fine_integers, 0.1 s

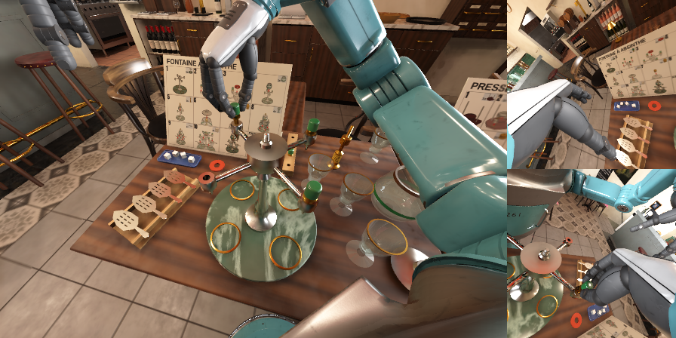R 490 -134 274, 0 -1 -100, -8 100 -1, 9, tips 15 33 124, 24 57 126, 6 56 125. L 549 48 372, 0 0 -100, -100 0 0, 96, tips 15 12 123, 21 -106 124, 4 -106 125. Base. Camera 220 -36 424, 60 -30 -74, -45 -89 0
49049,-13430,27449,-1310,31345,-106,918,1462,3254,12420,2422,5717,12596,616,5627,12506,54886,4826,37238,-22223,22205,7,9600,1521,1197,12310,2119,-10567,12424,410,-10620,12529,0,0,0

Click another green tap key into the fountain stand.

49046,-13449,26896,-1307,31346,-105,0,1583,4527,12038,2236,4931,12313,596,5142,12302,54886,4830,37232,-22223,22205,9,9600,1521,1197,12310,2119,-10567,12424,410,-10620,12529,1,17,-1
